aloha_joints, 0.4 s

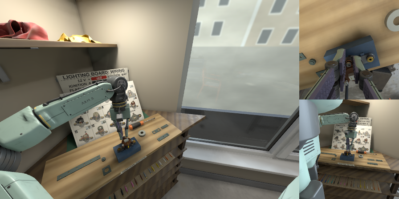R joints -43 111 74 107 -123 -104 -54, 611 -106 102, -17 5 -98, -28 -96 0, 12. Torso joints 585. Base. Camera 236 -45 483, 77 -43 -47, -48 -87 0
[-0.745, 1.931, 1.296, 1.866, -2.142, -1.817, -0.948, 0.10, 0.585, 0.000, 0.000, 0.000]

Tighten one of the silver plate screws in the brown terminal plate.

[-0.882, 1.942, 1.278, 1.919, -2.200, -1.666, -1.770, 0.07, 0.585, 0.000, 0.000, 0.000]
